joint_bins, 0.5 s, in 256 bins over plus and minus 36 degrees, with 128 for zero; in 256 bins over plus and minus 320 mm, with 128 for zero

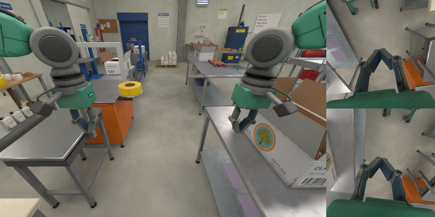R joints 156 22 30 115 -36 -58 43, 426 -220 1184, 0 0 -100, 1 100 0, 0. L joints 143 35 48 114 -52 -71 57, 425 219 1185, 0 0 -100, 1 100 0, 0. Torso joints 403. Base. Head 0 31. Camera 134 1 1430, 86 0 -52, 0 -100 0

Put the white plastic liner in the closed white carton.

128 128 128 128 128 128 128 0 128 128 128 128 128 128 128 0 128 177 128 128 128 128
